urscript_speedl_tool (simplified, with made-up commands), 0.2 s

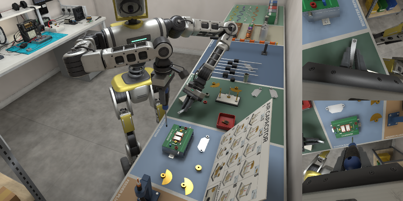R 16 498 665, 0 100 0, -40 0 -92, 33. L 125 739 888, -53 77 -36, -57 0 82, 13. Base. Camera 772, -4 60 80, 100 7 0

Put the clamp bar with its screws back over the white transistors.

right: speedl(in_tool([0.000, 0.000, 0.000, 0.00, 0.00, 0.00]), a=5)
right: rq_move(202)
left: speedl(in_tool([0.064, -0.071, -0.105, 0.21, -0.06, -0.27]), a=5)
left: rq_move(255)
set_base([0.000, 0.000, 0.00])
